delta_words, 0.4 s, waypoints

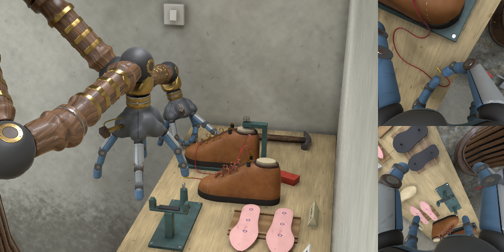R -127 716 1389, 0 100 0, -3 0 100, 195, tips 0 -110 179, 109 0 179, 0 109 179, -109 0 179. L -6 980 2128, 28 94 -20, -58 0 -81, 12, tips 0 16 163, 146 0 158, 0 -16 163, -146 0 158. Base. Camera 1790, 0 39 92, 100 1 0

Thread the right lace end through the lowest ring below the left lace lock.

R right 0t500500500i500500500m500500500r500500500 L left 1 down 8 cw 1 open 1t500500500i500500500m500500500 B500500500
